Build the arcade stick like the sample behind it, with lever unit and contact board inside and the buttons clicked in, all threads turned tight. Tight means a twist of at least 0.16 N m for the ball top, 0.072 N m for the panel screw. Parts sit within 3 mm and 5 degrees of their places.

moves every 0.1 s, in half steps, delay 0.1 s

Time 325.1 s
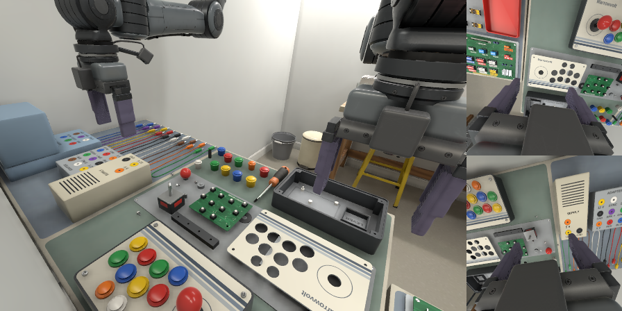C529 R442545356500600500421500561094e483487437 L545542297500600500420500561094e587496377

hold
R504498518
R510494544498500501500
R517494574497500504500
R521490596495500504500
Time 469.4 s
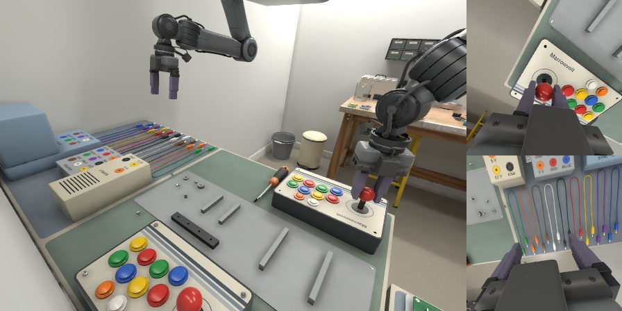C529 R443547442490599487420500560094e517508507 L586579347500600500403500524034e643460352

hold
L500500500500508500500
L500500500500544500493
L500502500500584500500
L500500500500602500504
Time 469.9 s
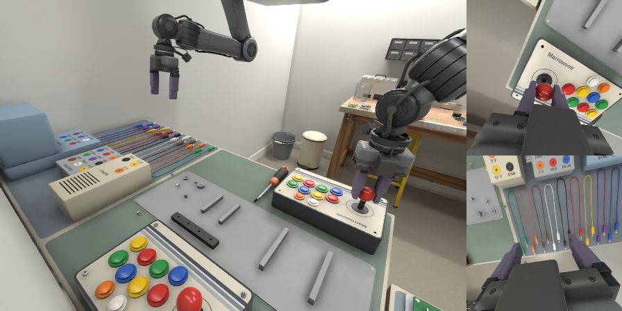C529 R443547442490599487420500560094e517508507 L586579347500600500408500538033e643460352

L500500500502606499500
L500500500502606499500
L500502500500606500500
L500502500500606500500
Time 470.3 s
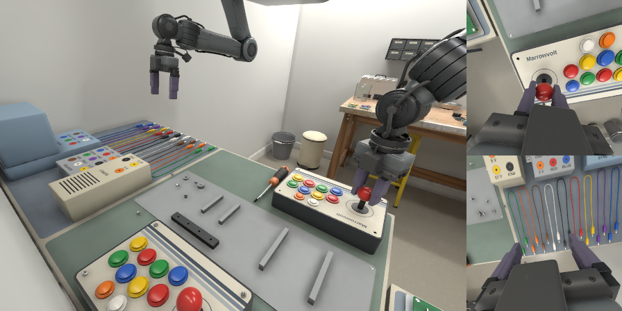C529 R443547442490599487420500560094e517508507 L586579346500600500462500593033e642460351

L500502500500606500500
L500500500500606500500
L500500500500606500500
L500500500500606500500e494494492
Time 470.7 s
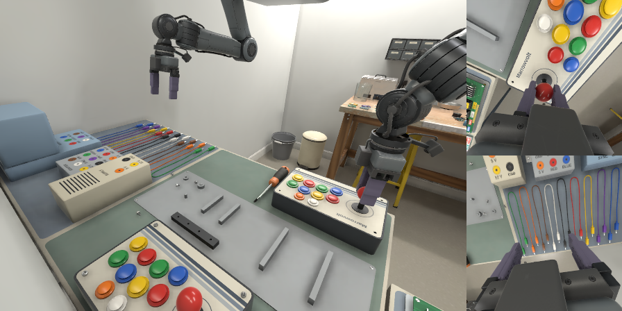C529 R443547442490599487420500560094e517508507 L586579346500600500540500591033e642459350

L500500500500606500500
L501500502500606500500
L501500502500606500500
L501500502500606500500
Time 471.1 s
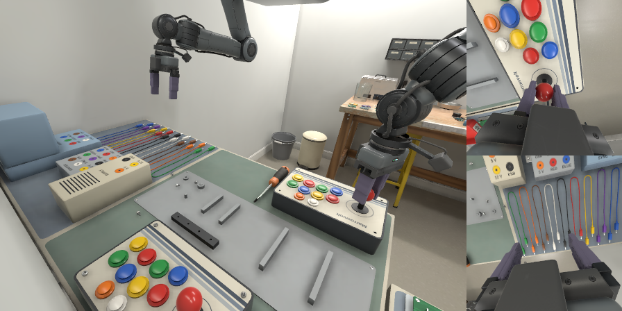C529 R443547442490599487420500560094e517508507 L586579346499600500594501534033e641458349

L501502502499606498500
L501502502499606498500
L501502502500606500500
L501502502500606500500
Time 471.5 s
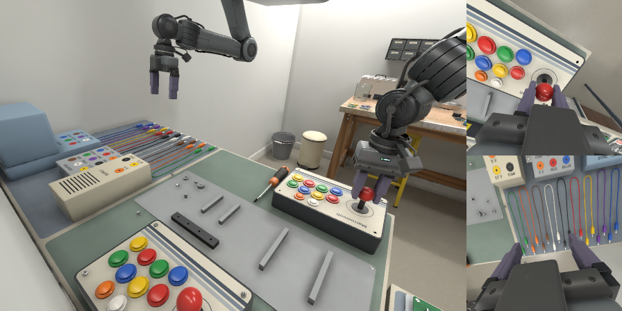C529 R443547442490599487420500560094e517508507 L586579346500600500590500456033e641458349

L501500502500606500500
L500502500500606500500
L500502500499606498500
L502502499499606498500e494494492
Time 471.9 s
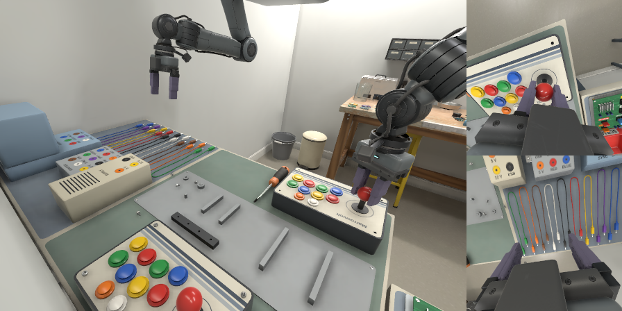C529 R443547442490599487420500560094e517508507 L586580347499600500530500405033e640457348

L502502499500606500500
L502500499500606500500
L502500499500600500500
L502500499500562500500
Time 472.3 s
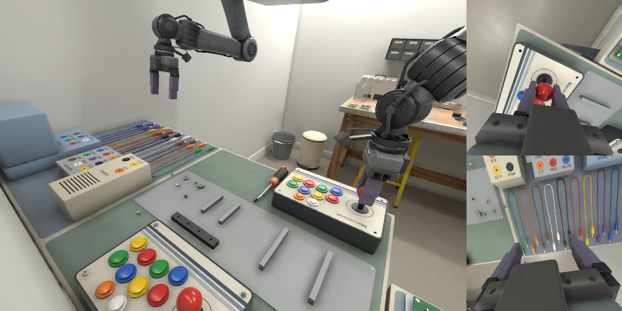C529 R443547442490599487420500560094e517508507 L586580347500600500452500412033e639456347

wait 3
L500502500500500500510
L500502500500500500508
hold
hold
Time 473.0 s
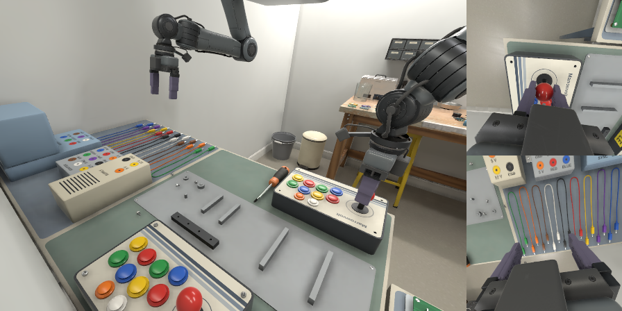C529 R443547442490599487420500560094e517508507 L586580347500600500430500428033e639456347

hold
L500500500
L500498500500476500500
L500500500500434500500
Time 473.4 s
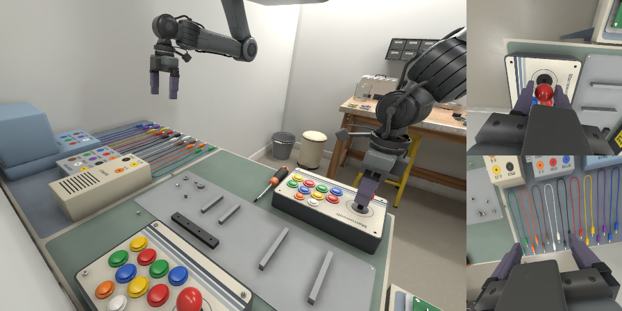C529 R443547442490599487420500560094e517508507 L586580347500600500430500428041e639456347

L500500500500404500500
L500500500500396500500
L500500500499394498500
L500500500499394498500
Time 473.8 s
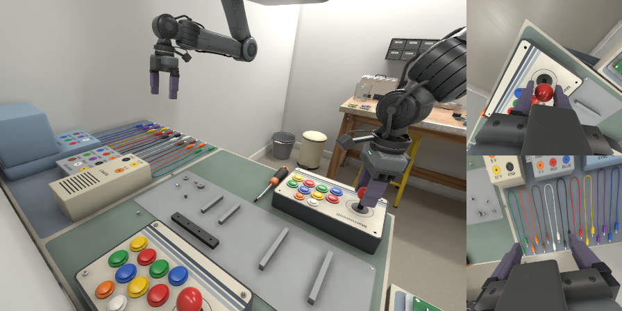C529 R443547442490599487420500560094e517508507 L586580347500600500486500401041e640456347

L498500501500394500500
L500500500500394500500
L500500500500394500500
L500500500500394500500
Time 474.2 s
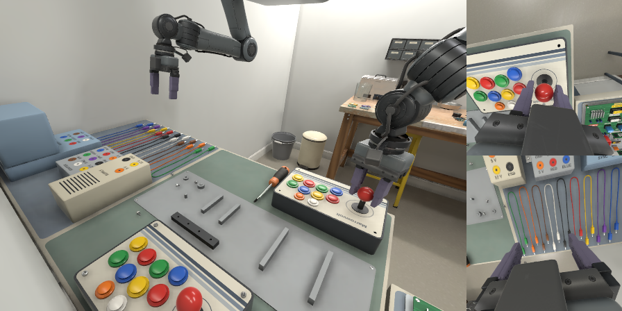C529 R443547442490599487420500560094e517508507 L586580347500600500562500422041e640458348

L500500500500396500500e499498498
L499500498500394500500
L499500498500394500500
L501500502500394500500
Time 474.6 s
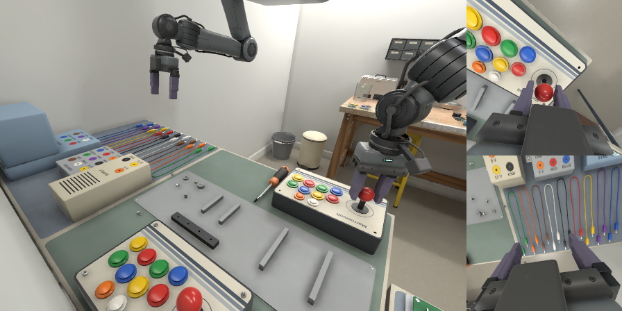C529 R443547442490599487420500560094e517508507 L585580346500600500600500490041e641458348

L500500500500394500500
L500500500500394500500
L500500500500394500500
L500500500500394500500
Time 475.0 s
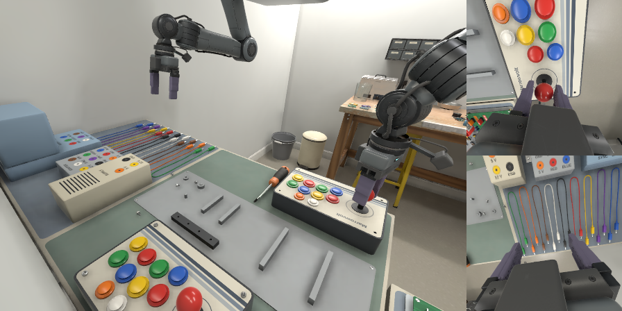C529 R443547442490599487420500560094e517508507 L586580346500600500576500565041e641458350

L500500500500394500500
L500500500500394500500
L500500500502396499500
L500500500502394499500
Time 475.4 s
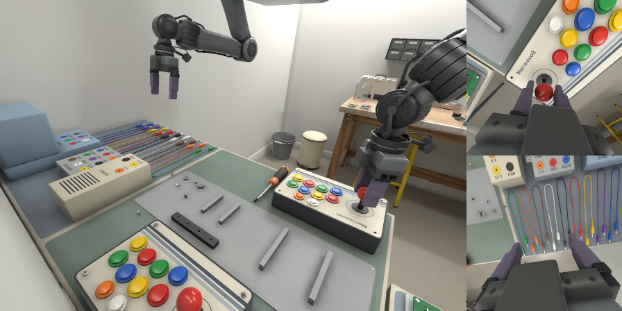C529 R443547442490599487420500560094e517508507 L586580347500600500505500600041e642459351

L500500500500394500500
L500500500500394500500e500500500
L500500500500394500500
L499500498500394500500
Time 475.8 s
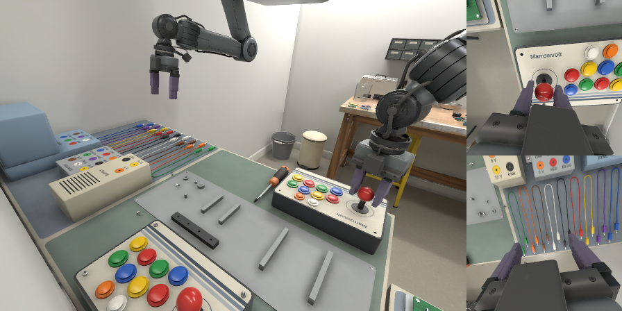C529 R443547442490599487420500560094e517508507 L586580347500600500432500573041e642460351

L501500502500418500487
L500500500500460500500
hold
hold
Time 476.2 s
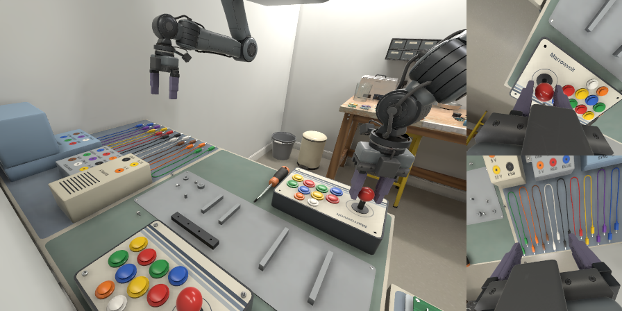C529 R443547442490599487420500560094e517508507 L586580347500600500403500524041e643460352

hold
hold
L501500502500524500500
L501500502500568500493
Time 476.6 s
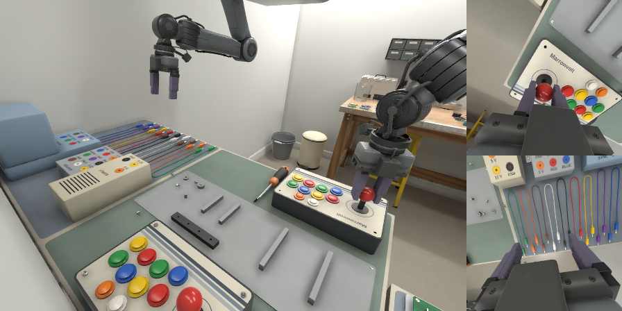C529 R443547442490599487420500560094e517508507 L586580346500600500403500524033e643460352

L500500500500598500500
L500500500500604500504
L500500500500604500500
L500500500500606500500
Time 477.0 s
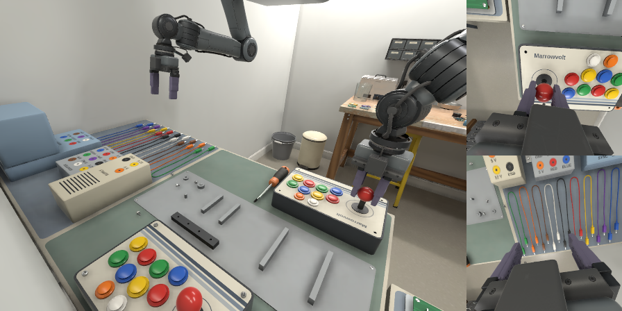C529 R443547442490599487420500560094e517508507 L586580346500600500436500577033e643460351

L500500500500606500500
L501500502500606500500
L501500502500606500500e494494492
L500500500500606500500
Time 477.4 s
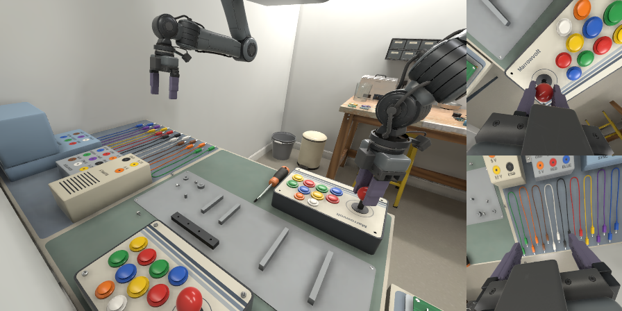C529 R443547442490599487420500560094e517508507 L586580347500600500511500599033e642459351

L500500500500606500500
L500500500500606500500
L500500500500606500500
L500500500500606500500
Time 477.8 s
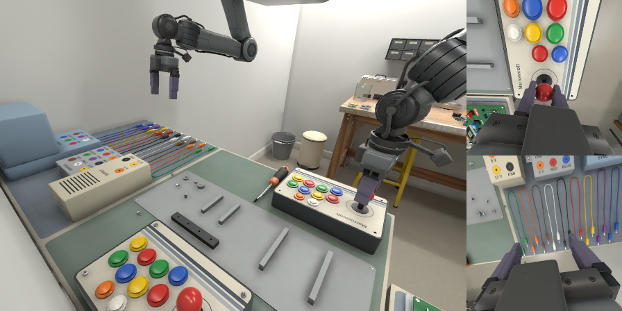C529 R443547442490599487420500560094e517508507 L586580347500600500579500561033e641458349

L500500500500606500500
L500500500500606500500
L500500500500606500500
L500500500500606500500
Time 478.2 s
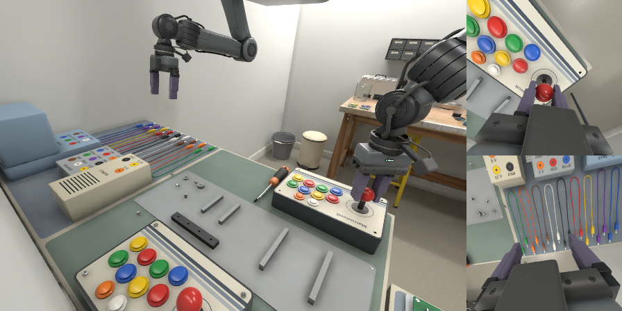C529 R443547442490599487420500560094e517508507 L586580347500600500599500485033e641458349

L500500500500606500500
L500500500500606500500
L500500500500606500500e494492492
L500500500500606500500
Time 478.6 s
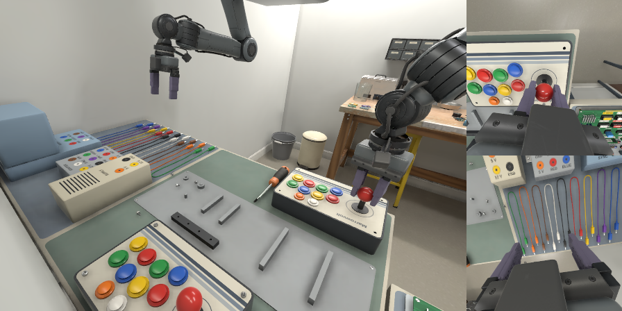C529 R443547442490599487420500560094e517508507 L586580347500600500558500418033e640458348

L500500500500606500500
L500500500500606500500
L500500500500606500500
L500500500500606500500
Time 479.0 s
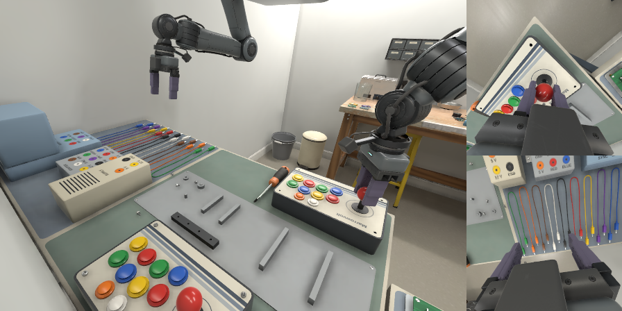C529 R443547442490599487420500560094e517508507 L586580347500600500481500402033e639456347

L500500500500582500500
L500500500500540500500
hold
hold
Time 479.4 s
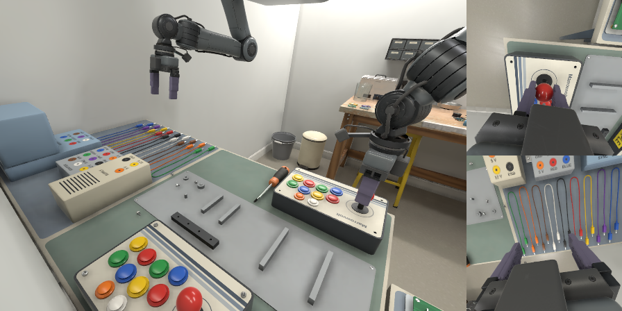C529 R443547442490599487420500560094e517508507 L586580346500600500431500428033e639456347

L500500500500500500510
L500500500500500500508
hold
hold
hold
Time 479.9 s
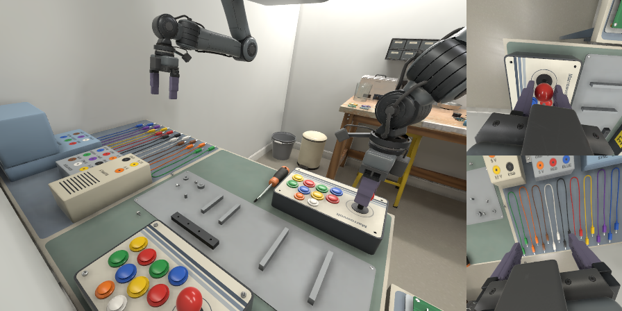C529 R443547442490599487420500560094e517508507 L586580346500600500430500428041e639456347

hold
L501500502500492500500
L501500502500456500500
L500500500500416500500
L499500498500398500500
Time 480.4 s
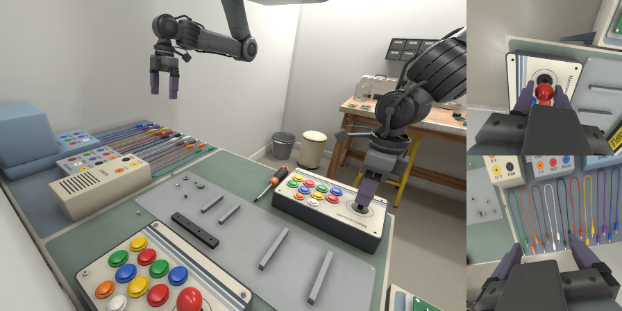C529 R443547442490599487420500560094e517508507 L586580347500600500441500419041e639456347

L499500498500394500500
L500500500500394500500
L500500500500394500500
L500500500500394500500
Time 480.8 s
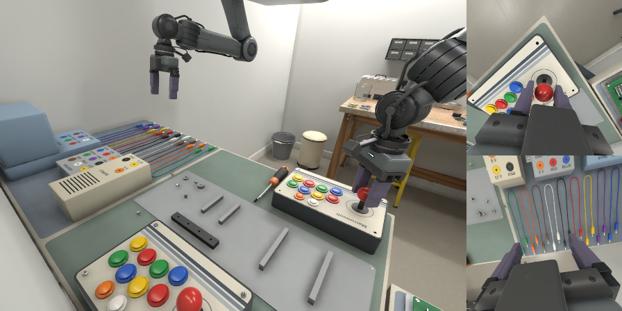C529 R443547442490599487420500560094e517508507 L586580347500600500516500401041e640457348

L500500500500394500500
L500500500500394500500e500500500
L500500500500394500500
L500500500500394500500
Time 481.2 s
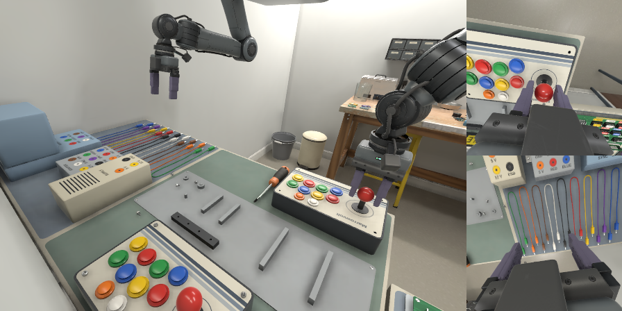C529 R443547442490599487420500560094e517508507 L586580347500600500583500444041e640458348

L501500502500394500500
L500500500500394500500
L500500500500394500500
L500500500500394500500
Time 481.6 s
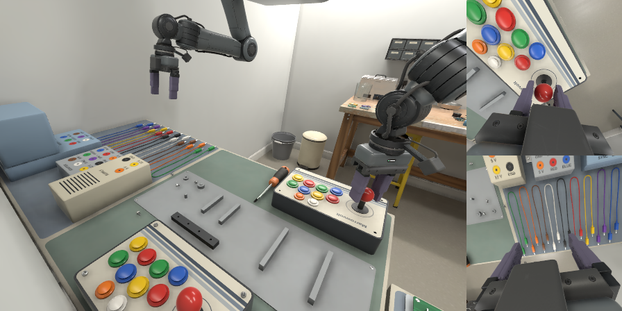C529 R443547442490599487420500560094e517508507 L586580347500600500598500521041e641458349

L500500500500394500500
L500500500502394499500
L500500500500394500500
L500500500500394500500e500500500
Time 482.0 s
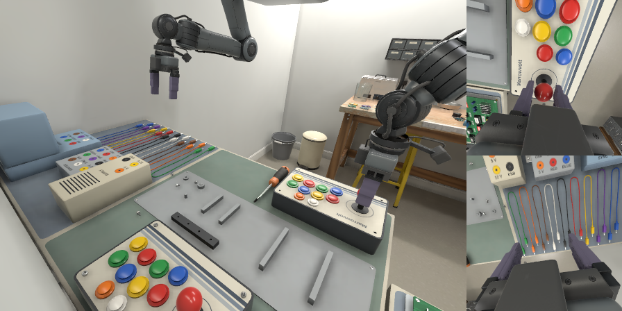C529 R443547442490599487420500560094e517508507 L586580347500600500553500585041e642459350

L500500500500394500500
L499500498500394500500
L500500500500394500500
L500500500500394500500
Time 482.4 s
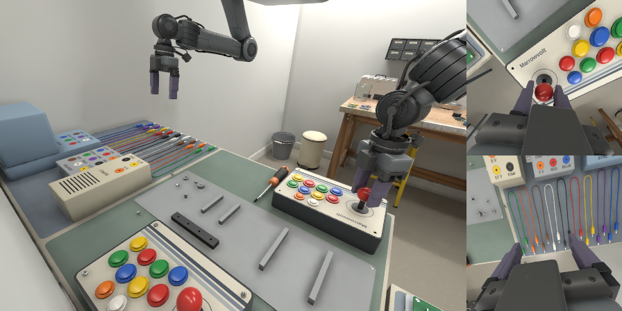C529 R443547442490599487420500560094e517508507 L586580347500600500475500597041e642459351

L500500500500394500500
L500500500500396500500
L500500500500402500486
L500500500500438500500
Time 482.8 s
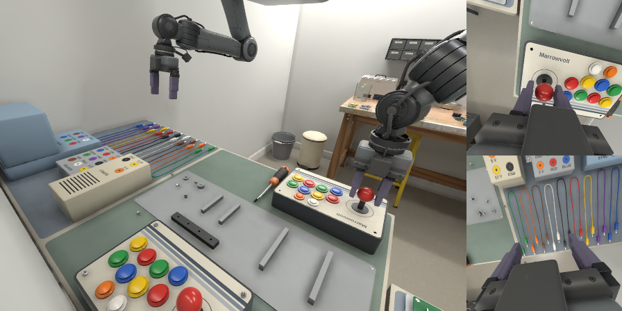C529 R443547442490599487420500560094e517508507 L586580347500600500413500549041e643460352

hold
hold
L500500500
hold
L500500500500508500500
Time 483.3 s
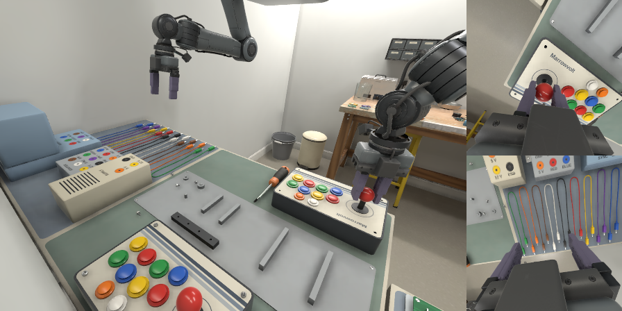C529 R443547442490599487420500560094e517508507 L586580347500600500403500524033e643461352

L500500500500546500490
L500500500500586500500
L500500500500604500500e494494492
L500500500502608499500
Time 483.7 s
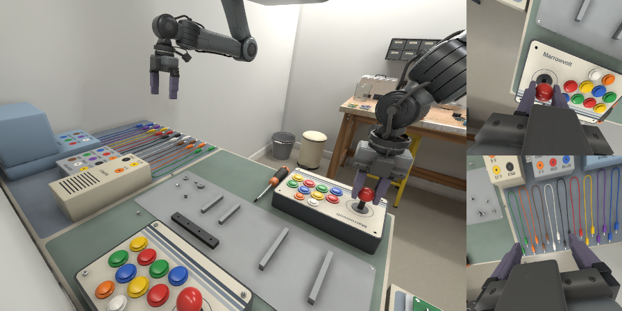C529 R443547442490599487420500560094e517508507 L586580347500600499416500555033e643461352

L500500500502608499500
L500500500500608500500
L501500502500608500500
L501500502500608500500
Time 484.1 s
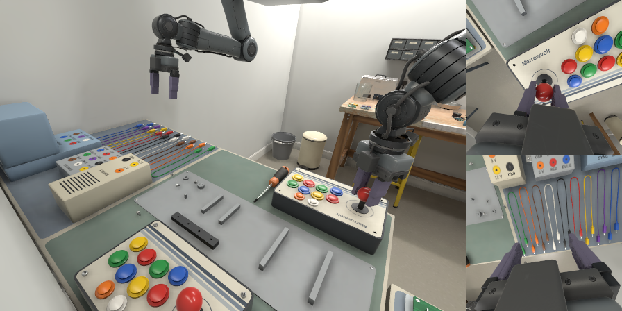C529 R443547442490599487420500560094e517508507 L586580346500600500483500599033e642460351

L501500502502608499500
L500500500502608499500
L501500502502608499500
L501500502500608500500
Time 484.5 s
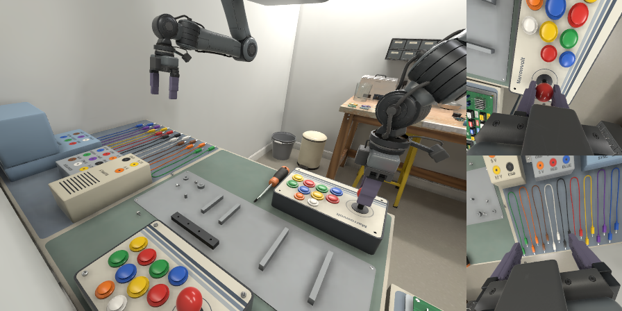C529 R443547442490599487420500560094e517508507 L586580346500600500560500580033e642459350

L501500502500608500500
L501500502500608500500e493492490
L501500502500608500500
L500500500499608498500
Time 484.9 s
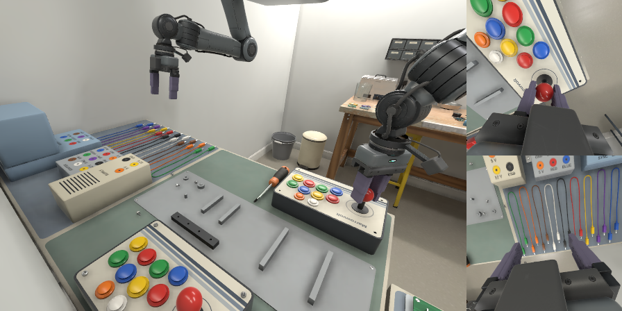C529 R443547442490599487420500560094e517508507 L586580347499600500599501510033e641458349

L500500500499608498500
L502500499500608500500
L502500499500608500500
L502500499500608500500
